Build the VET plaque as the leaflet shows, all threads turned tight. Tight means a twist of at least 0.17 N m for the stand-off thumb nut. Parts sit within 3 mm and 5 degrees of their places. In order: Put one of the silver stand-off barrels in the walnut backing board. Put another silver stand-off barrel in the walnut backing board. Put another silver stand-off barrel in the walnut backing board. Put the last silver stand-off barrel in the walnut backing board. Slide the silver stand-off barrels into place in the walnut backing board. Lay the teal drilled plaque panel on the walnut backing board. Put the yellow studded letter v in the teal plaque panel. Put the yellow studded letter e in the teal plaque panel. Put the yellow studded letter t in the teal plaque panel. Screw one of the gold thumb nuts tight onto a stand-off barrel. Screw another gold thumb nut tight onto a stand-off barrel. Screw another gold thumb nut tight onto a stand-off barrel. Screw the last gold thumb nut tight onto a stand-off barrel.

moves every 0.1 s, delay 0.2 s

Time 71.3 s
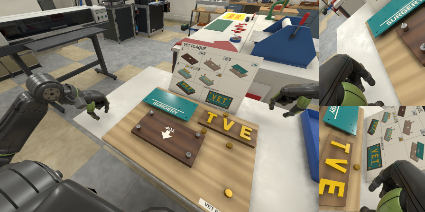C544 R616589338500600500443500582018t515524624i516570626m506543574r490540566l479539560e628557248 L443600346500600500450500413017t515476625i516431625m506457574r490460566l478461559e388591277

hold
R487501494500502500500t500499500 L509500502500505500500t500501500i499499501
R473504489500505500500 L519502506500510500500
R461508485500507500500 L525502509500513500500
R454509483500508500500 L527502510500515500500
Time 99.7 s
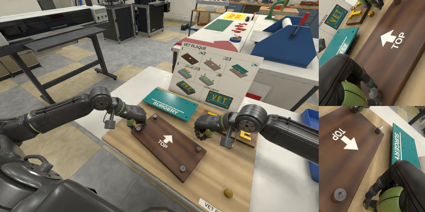C544 R546619328500600500426500568000t515539625i516553626m506543575r490540566l479539560e619565261 L481618340500600500404500470005t515469624i516442626m507455563r490456555l478458551e391577299

R497480489500507500500
R497487487500511500500t500498500
R498493488500515500500
R498498488500516500500
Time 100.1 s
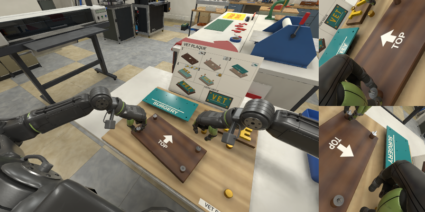C544 R545611326500600500431500573018t515524624i515570626m506543575r490540566l479539560e620561260 L481618340500600500404500470005t515469624i516442626m507455563r490456555l478458551e391577299

R497499489500516500500
R497500489500516500500
R496500489500517500500
R497500489500517500500e497500505
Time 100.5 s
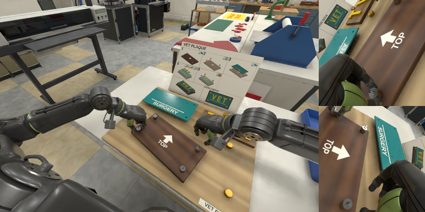C544 R544610321500600500451500587019t515523624i515570626m506543575r490540566l479539560e621561259 L481618340500600500404500470005t515469624i516442626m507455563r490456555l478458551e391577299

R497499489500516500500 Lt504478492i504522491
R497500489500516500500
R497500489500516501500
R499499492500512500500
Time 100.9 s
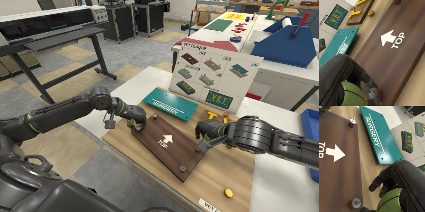C544 R543610317500600500474500597019t515523624i515570626m506543575r490540566l479539560e620562261 L481618340500600500404500470005t515469624i516442626m507455563r490456555l478458551e391577299

R500499496500505500500
hold
hold
R500504500
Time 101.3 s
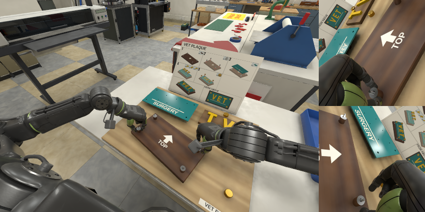C544 R542610315500600500488500599019t515523624i515570626m506543575r490540566l479539560e618563263 L481618340500600500404500470005t515468624i517442626m507455563r490456555l478458551e391577299

R500509501
R500512501
R500511501
R500511499500500499500 Lt505478492
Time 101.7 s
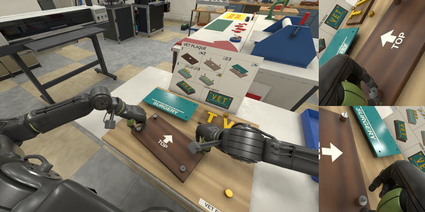C544 R542613315500600500488500599019t515523624i515570626m506543575r490540566l479539560e618565263 L481618340500600500404500470005t515468624i517442626m507455563r490456555l478458551e391577299

R500510499
R501508499
R501506499
hold
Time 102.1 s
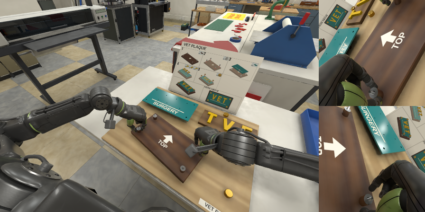C544 R542618315501600500487501599019t515523624i515570626m506543575r490540566l479539560e617568263 L481618340500600500404500470005t516468624i517442626m507455563r490456555l478458551e391577299

hold
hold
Rt500506500i500494500
hold
Ri500494500
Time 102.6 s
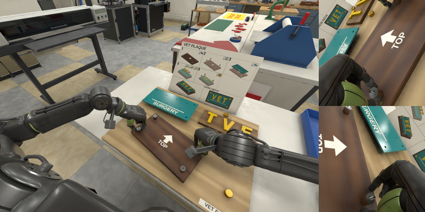C544 R542620315501600500487500599019t515523624i515570626m506543575r490540566l479539560e617569263 L481618340500600500404500470005t516468624i517442626m507455563r490456555l478458551e391577299

Rt500504500i500493500
Rt500504500i500494500
Rt500504500i501493500
Rt500503499i501495498
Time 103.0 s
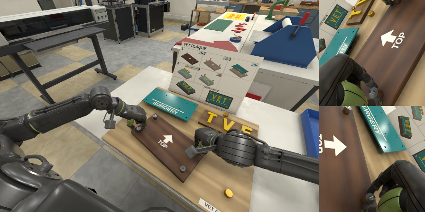C544 R542620315501600500487500599008t515530624i515562626m506543575r490540566l479539560e617569263 L481618340500600500404500470005t516468624i517442626m507455563r490456555l478458551e391577299

Rt501512496i502487495m500500497r500500498l500501498
Rt502520493i503480492r500500497l501500497
Rt502523492i504478491m500500497l501500497
Rm500500497r500500497l501500497
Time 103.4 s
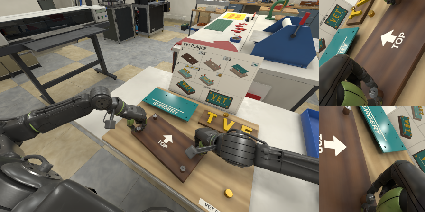C544 R542620315501600500487500599005t515531624i516559625m506544573r490540565l479539559e617569263 L481618340500600500404500470005t516468624i517442626m507455563r490456555l478458551e391577299

Rm500500497r500500497
Rt503522492m500500497l500500498
Rm500500497r500500497l500500498
hold
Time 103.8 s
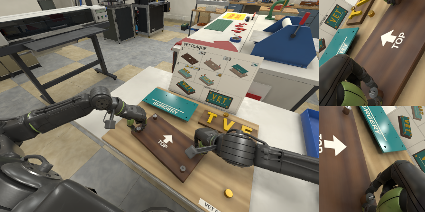C544 R542620315501600500488500599004t514532624i518558626m506544569r490540561l479539555e617569263 L481618340500600500404500470005t516468624i517442626m507455563r490456555l478458551e391577299

Rt505522492m500500497r500501497l500501498
hold
Rm500500497l500501498
Rr500501499
hold
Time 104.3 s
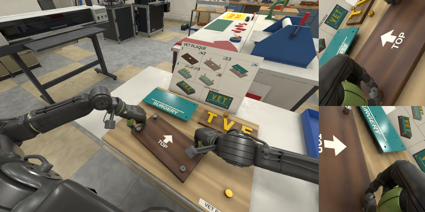C544 R542620315501600500488500599004t515532624i518559626m506544565r490541558l479540553e617569263 L481618340500600500404500470005t516468624i517442626m507455563r490456555l478458551e391577299

Rm500501499r499501499l500501499
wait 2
R500499500t505522492r500502499 Lt505478492
R501498501 L500498498
R502498502
R502498505 L501498499
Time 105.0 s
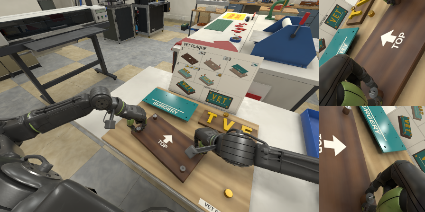C544 R542620316501600500487501599005t515532624i518558626m506545563r490543556l478541551e617569263 L481618340500600500404500470005t516468624i517442626m507455563r490456555l478458551e391577299

R503498507
R504498509
R505498512e500495502 L502499500
R506498513
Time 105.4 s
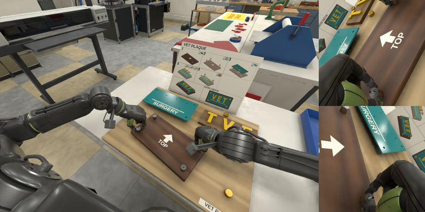C544 R543620318501600499487501599005t517531624i518558625m506545563r490543556l478541551e617569263 L481618340500600500404500470006t517469624i517442626m507455563r490456555l478458551e391577300

R506498515 L503498499
R506498515 L503498499
R505498513
R503498510 L502499499
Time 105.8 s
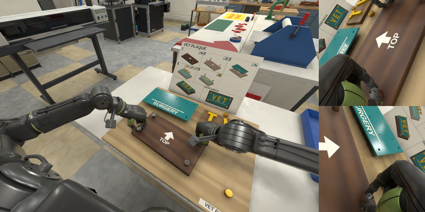C544 R545620324501600499487501599005t517531624i518558625m506545563r490543556l478541551e617567264 L481618340500600500404500470006t518469624i517442626m507455563r490456555l478458551e392578300

R502499507 L502499499
R501499504
R501499502
Rt504523491
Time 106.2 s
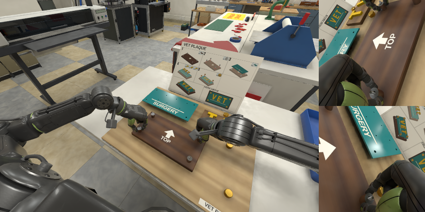C544 R546620328501600500487501599005t517531624i518558625m506545563r490543556l478541551e616567265 L482618340500600500404500471006t518469624i517442626m507455563r490456555l478458551e392579300

hold
hold
hold
hold
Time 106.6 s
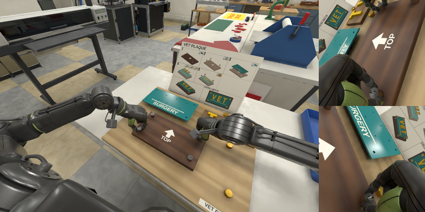C544 R547620329501600500488500599005t518531624i518558625m506545563r490543556l478541551e616567265 L482618340500600500404500470006t518469624i517442626m507455563r490456555l478458551e392579300

Rt503518494i501482493 Lt501482494i502517493
Rt501507498i500493498 Lt500493498i500507498
Rt499499500i500501500 L501498499t500501500i500499500
Rt500497500i501503500 Lt500503500i501497500
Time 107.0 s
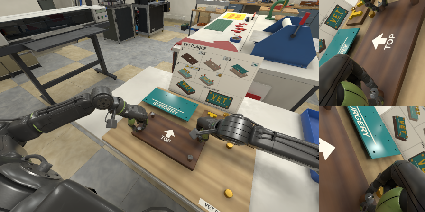C544 R546620329501600500488500599005t518532624i518558626m506545563r490543556l478541551e616567265 L482618340500600500404500470006t518469624i516442626m507455563r490456555l478458551e392579300

Rt500495500i501504500 Lt501504500i501495500
Rt499485500i500517499m500499504r500499502l500499501 Lt499514499i500482499m500500503r500501502l500500502
Rt498485500i498518499m500500506r500498506l501498505 Lt498517500i499481500m500500505r500502506l501502504
Rt498489500m500500506r500498504l500499504 Lt498510500m499500506r500502504l501503506
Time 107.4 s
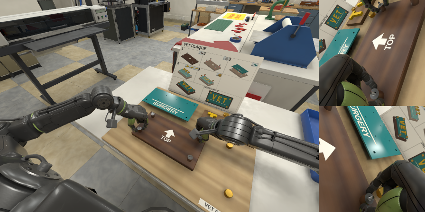C544 R546620329501600500487500599012t518527624i518563626m506545563r490543556l478541551e616567265 L482618340500600500404500470012t518474624i517438626m507455563r490456556l478458551e392579300

Ri498505500m500500506r500498506l500500505 Lt498503500m499500506r500502506l501501503
Rt499499500m500499505r500499505l501499504 Li499499500m500501505r500501505l500500502
Ri499500500r500499505l501499504 Lm500501504r500501505l500500502
R501498499i499500500m500500502r500500502 Lm500501503r500500502
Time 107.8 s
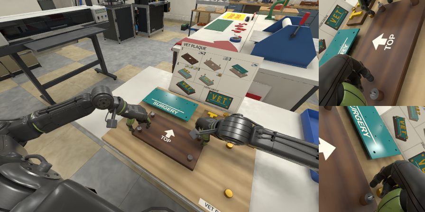C544 R546620329501600500487500599033t516514624i516579625m506544571r490540562l478540556e616567265 L482618340500600500404500470033t516486624i516421626m506455571r490459562l478460556e392579300

Rr500500501 Lr500500501
Ll501500501
R500497499 L500497499
R500488498 L500488498
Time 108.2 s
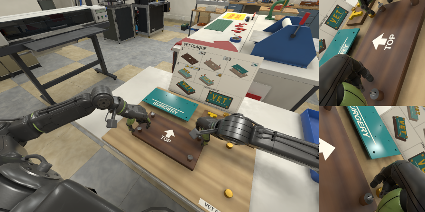C544 R546619329501600500488500599033t515514624i515579625m506544574r490540566l479539559e616567265 L482618340500600500404500470033t515486624i515421626m506457574r490460565l478460558e392579300

R500476499 L501476500l500501501
R502466504501501501500e501481503 L501467508499498499500
R502463510501503503500e499479505 L502466518498496498500
R503473517501508506500 L503476531495492496500
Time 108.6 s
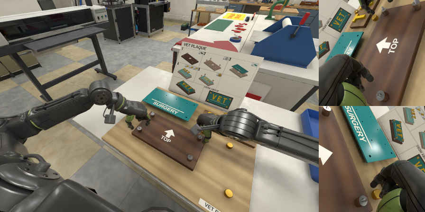C544 R546613329500600500488500599033t515514624i515579625m506544574r490540566l479539559e616564265 L482611341500600500405500470033t515486624i515421626m506457574r490460566l479461559e393577301

R504487520502513509500 L503490542493488495500
R505495522503515511500 L502498546492486494500
R504498522503514511500 L502499546492485494500
R504499522503514511500 L503499545492485494500
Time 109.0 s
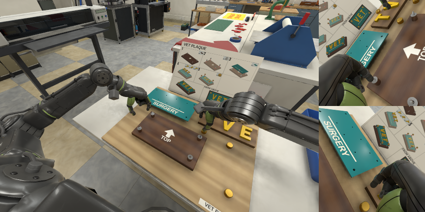C544 R547603337490599503502497600033t515514624i515579625m506544574r490540566l479539559e615560267 L483603356507599492410503457033t515486624i515421626m506457574r490460566l479461560e399580308

R504499522503515511500 L503499546492485494500
R504499521503515511500 L502500546492486494500
R504499521503515511500 L502499545493486494500
R504500521503515511500e492507506 L502500545493485494500
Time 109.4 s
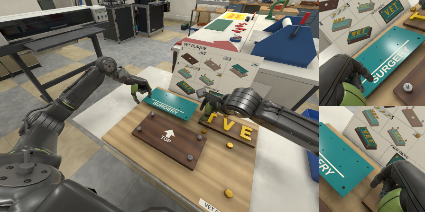C544 R548603348475596511525496597033t515514624i515579625m506544574r490540566l479539559e613564268 L484603376520596481422504437033t515486624i515421626m506457574r490460566l479461560e410585316

R504500522503514510500 L502500545493485495500
R503502522503513509500 L502501544493486495500
R503507521502512509500 L502504542494487495500
R502513515501507506500 L502510528497492497500
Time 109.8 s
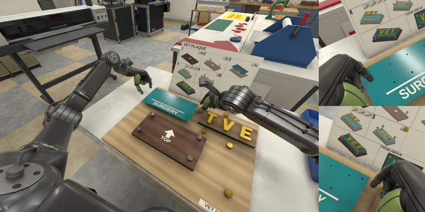C544 R549604358464591521546498589033t515514624i515579625m506544574r490540566l479539559e610568270 L485603396533591475438502422032t515486624i515421626m506457574r490460566l479461560e422584324

R501517507501503502500 L501515513
R501512500 L500511503501499500500
R501504498
hold
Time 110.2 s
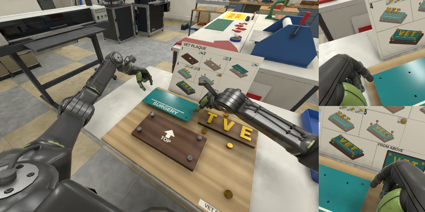C544 R549610364460588525554500584033t515514624i515579625m506544574r490540566l479539559e606573272 L486608407539588474445500416032t515486624i515421626m506457574r490460566l479461560e432581329

hold
R501505499 L499505498
R501511499 L498511498500499501500
R501515498500499499500 L497514497
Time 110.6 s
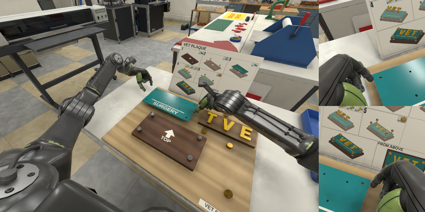C544 R550610364460588526554500584033t515514624i515579625m506544574r490540566l479539559e606574272 L486609407540588475446500416032t515486624i515421626m506457574r490460566l479461560e432582329

R501516498e499505499 L497514497
R501516499 L499515498
R501516499 L500515498
R500515499 L501514498
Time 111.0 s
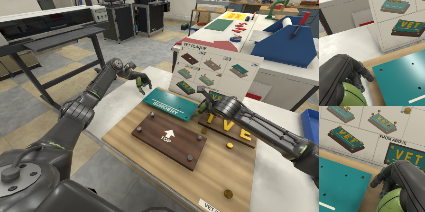C544 R550618364461588525554500584033t515514624i515579625m506544574r490540566l479539559e605577271 L485616407539588475446500416032t515486624i515421626m506457574r490460566l479461560e432584328

R499512499 L502511497
R496508500 L504506496
R494503502 L506502495
R494500503 L506499495
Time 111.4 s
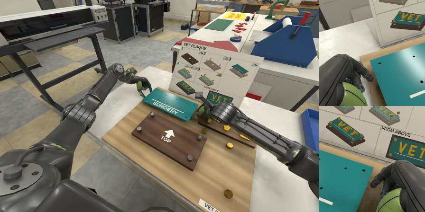C544 R550624364461588525553500584033t515514624i515579625m506544574r490540566l479539559e604580271 L485622406539588475446500416032t515486624i515421626m506457574r490460566l479461560e432587327

R496499502 L505498495
L503498497
hold
hold
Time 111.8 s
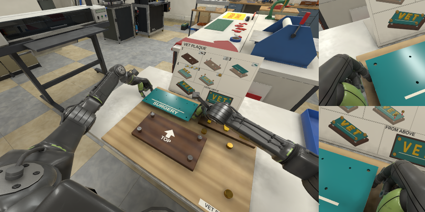C544 R548625366461588525554500584033t514514624i515579625m506544574r490540566l479539559e602581272 L487622405539589475446500416032t514486624i514421626m506457574r490460566l479461560e432588326

R499492499t501501500 L502492498t502500501i501500500
R499484499 L502484498
R498475499i501500500e502486505 L502475497t503500500
R498470496t502500500 L501470494
R497473483 L501473483
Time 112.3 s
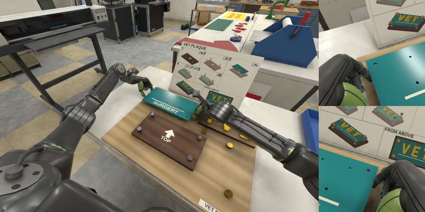C544 R548622366461588525554500584032t514514624i514579625m506544574r490540566l479539559e603580272 L487620405539589475446500416033t513486625i515421626m506457574r490460566l479461560e432587326

R497480469t503500501i501500501 L500480469t503500500
R496488460 L499489459e467507480
R496494457 L498494455t504499500e466506477
R495498456t503500500i501499500 L498498454500500499500
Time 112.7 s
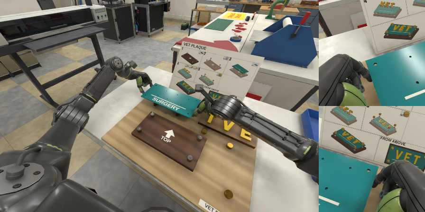C544 R547612359461588526554500584033t514514624i515580625m506544574r490540566l479539559e607576270 L487610398539589475446500416033t514486624i515421625m506457574r490460566l479461560e425587323

R495499456e514502483 L499498455
R496499456e513501484 L499498455
R496499455e511502484 L499498455499500500500i501500499
R496499455t503501500 L498499455
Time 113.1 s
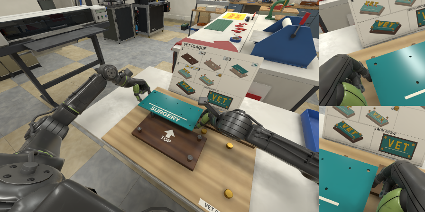C544 R546612341461588526554499584033t514514625i515580626m506544574r490540566l479539559e614577263 L485609380539589476447500415032t514486624i515421625m506457574r490460566l479461560e410589313

R496499458 L498498457
R496502463t503501500 L499501462t504500500i501500500
R497505470i501499499 L500504470t504500501
R498509482 L501508482i500500501
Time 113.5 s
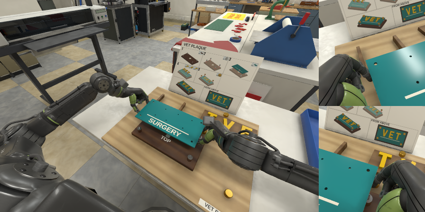C544 R545611323461588526554499584032t515514625i515580626m506544574r490540566l479539559e619579255 L484609362539589475447500415032t515485624i515421625m506457574r490460566l479461560e398585303

R499510493t504500500 L501510492
R499507499 L501507497
hold
hold
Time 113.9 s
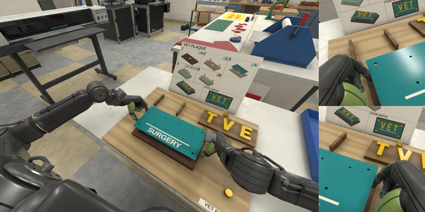C544 R544615315461588525554500584032t515515625i515579625m506544574r490540566l479539559e620582251 L484613354539589475447499416033t515486625i515421625m506457574r490460566l479461560e393583298

R498498498i501499501
Re500496503 Lt505500499
R497500498 L501500499
R496501498500501500500 L500502499500501500500
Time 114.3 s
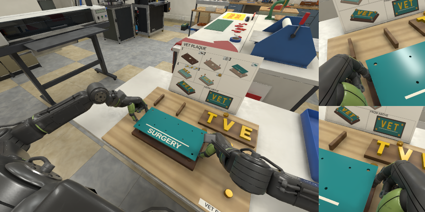C544 R544616315461588525554500584032t515514624i515579625m506544574r490540566l479539559e620582251 L483614354539589475446499416032t515486625i515421625m506457574r490460566l479461560e393583298

R496503498 L500503499
R498503499 L501503498
R499503499 L502504498
R499504499i500499500 L502504498t504499501
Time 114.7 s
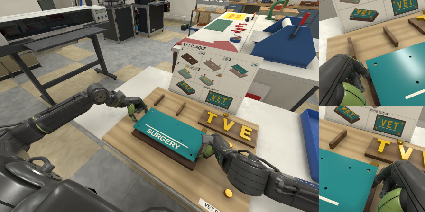C544 R543617314461589525555500584032t515514624i515579626m506544574r490540566l479539559e619583252 L483615354539589474446499416033t515486624i515421625m506457574r490460566l479461560e393584298

R499504499 L502504498
R499504499 L502504498
R499504499t503500500i501500500 L502504498
R498503499 L502503498
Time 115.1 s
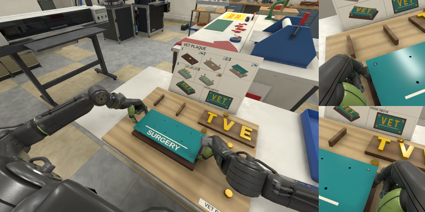C544 R543619314461589525555500584032t515514624i515579626m506544574r490540566l479539559e619584251 L483617354539589474446499416032t515486624i515421625m506457574r490460566l479461560e393585297

R500499499 L500499499
Rt502500500 L501497499
Ri500499500
R499499499
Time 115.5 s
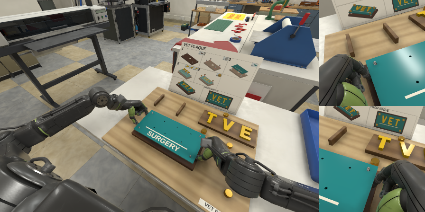C544 R543621314461589525554500584032t516514624i515579626m506544574r490540566l479539559e619585250 L483619354539589474445499416032t515486625i515421625m506457574r490460566l479461560e393585297

hold
Lt503500500
hold
R500499498t501500500 L499499500
R504499495i500500499 L496498502
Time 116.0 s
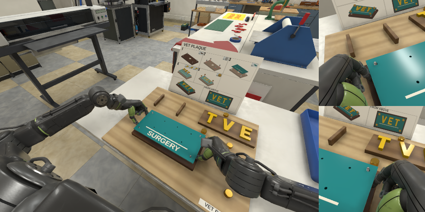C544 R544621314461589525554500584032t516514624i515579626m506544574r490540566l479539559e619585250 L483618354539589474446499416032t516486625i515421625m506457574r490460566l479461560e393585297

R507494494 L493494504
R508487493i500501500 L492487504t501499500
R507479494t499500500 L494479503t498500500
R505473496 L496472502t497500500
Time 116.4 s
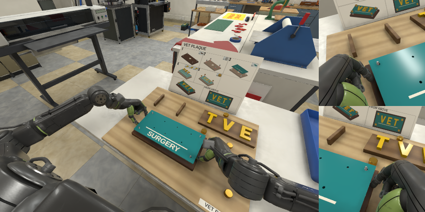C544 R545620313461588525554500584032t516514624i515579625m506544574r490540566l479539559e620584248 L481618355539588474446499416033t518486625i515421626m506457574r490460566l479461560e393584297

R504472497 L497471501
R503474497t499500500e504483505 L498473501
R502482498 L499482500
R501492498 L499491499
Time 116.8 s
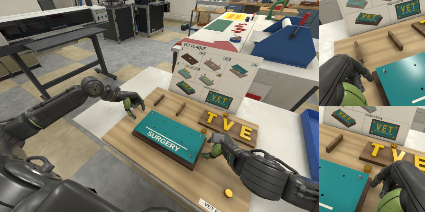C544 R547610312461588525554500584032t516514624i515580625m506544574r490540566l479539559e623579249 L479607356539589474446499416032t516486625i515421626m506457574r490460566l479461560e391579298

R500498498
hold
L501499499t500501500i500499500
R503496498 L509499498501499500500t500513500i500487500
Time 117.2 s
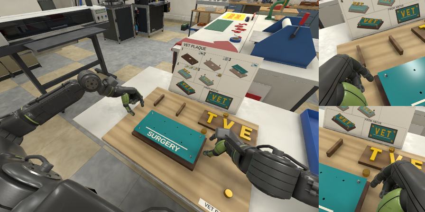C544 R548605311461589525554500584032t515514624i515580625m506544574r490540566l479539559e623576250 L478603357539589474446499416032t515486625i515421626m506457574r490460566l479461560e391577299

R506490497 L522498497502499502500t500515500i500485500
R514488494500498499500 L535498496502498504500
R524490491499495496500 L544498495503497505500
R532491489499493494500 L550498494503497506500
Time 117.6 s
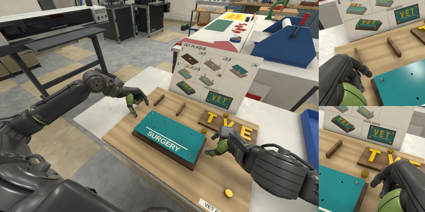C544 R549603311461589525554500584032t515514624i515580625m506544574r490540566l479539559e624574249 L485603356537590476447500415051t515498625i515408626m506457574r490460566l479461560e394580302

R535492487498492494500 L551497495504497506500
R536492485498491494500 L552496494504497506500
R535493484498491493500 L551497494504497506500
R534493483498491493500 L550497495504497506500
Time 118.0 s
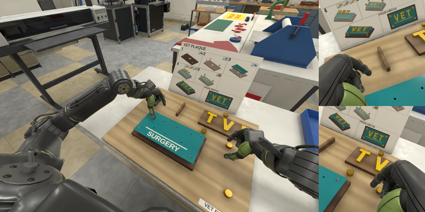C544 R563600306466592519545498589032t515514624i515580625m506544574r490540566l479539559e631567234 L506603355530594482451499413055t515501625i515406626m506457574r490460566l479461560e411589314

R534493484498491493500 L550498495503497506500
R534492485499491493500 L551498494503497506500
R534493485499492493500 L550498494504497506500
R535493485498492493500 L550498495504497506500
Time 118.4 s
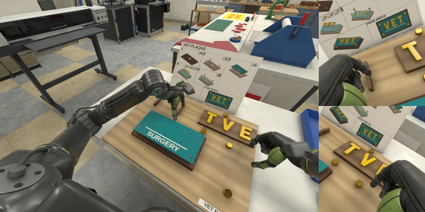C544 R579597299474596512532496595032t515514624i515580625m506544574r490540566l479539559e634560214 L528602353522597487455498411055t515501625i515406626m506457574r490460566l479461560e436593325

R534493485498491493500 L549498495504497506500
R534492485498491493500 L550498495503498506500e555484503
R534493485498491492500 L549498495503498506500e550474503
R534493486498491492500 L549498495504497506500e550473498
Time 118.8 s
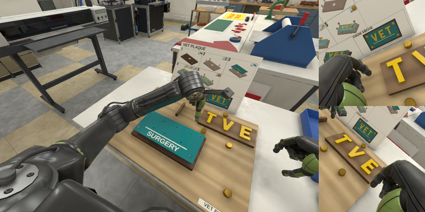C544 R594594292482598507519496598032t515514624i515580625m506544574r490540566l479539559e632555197 L550602351513599493459499409055t515501625i515406626m506457574r490460566l479461560e462590329

R533492486498491493500 L549497496504497505500e553476491
R531493486498492493500 L546503495503497504500e548480487
R529494487498492493500 L541510495503498504500e540479486
R523494489498493495500 L527516497502499502500e525483491
